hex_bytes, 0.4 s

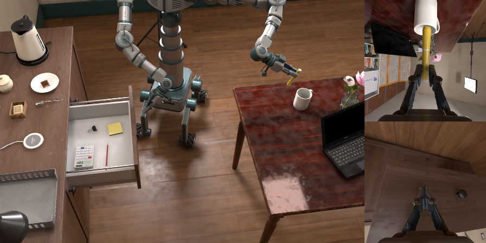R -194 1735 1464, -59 75 -30, 46 1 -89, 0. L 577 1434 1463, 88 44 -18, 20 0 98, 15. Base. Camera 1834, 1 78 62, 100 -1 0

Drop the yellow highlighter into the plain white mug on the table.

7F67F17F2800800800FE8800800800800800800FFF800800800
